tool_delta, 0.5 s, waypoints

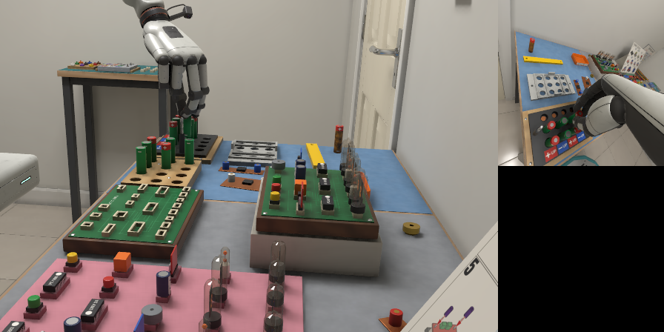R -132 238 1146, 3 100 0, 64 -2 -76, 8, tips 22 53 176, 34 83 178, 9 81 177, -15 61 79, -31 60 72. Base. Camera 338, 1 31 95, 100 -4 0

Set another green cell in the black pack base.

R498499529500501500492t501511496i499494498m500494497r500501500l501500500 B499501500
